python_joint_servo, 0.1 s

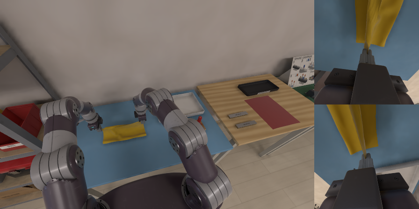R joints -17 51 23 63 -1 41 -69, 544 -44 85, 3 -1 -100, 100 -4 3, 2. L joints 7 53 15 73 1 37 -100, 550 248 86, 3 0 -100, -100 4 -3, 3. Torso joints 772. Base. Camera 21 -18 827, 65 -16 -74, -24 -97 0
right.servo_j([-0.297, 0.895, 0.402, 1.096, -0.023, 0.715, -1.212])
right.gripper.move(0.002)
left.servo_j([0.122, 0.923, 0.262, 1.275, 0.009, 0.651, -1.741])
left.gripper.move(0.003)
torso.move(0.772)
base.move(0.000, 0.000, 0.000)

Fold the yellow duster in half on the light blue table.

right.servo_j([-0.325, 0.714, 0.479, 1.274, -0.027, 0.652, -1.181])
right.gripper.move(0.004)
left.servo_j([0.137, 0.754, 0.324, 1.456, 0.006, 0.588, -1.755])
left.gripper.move(0.001)
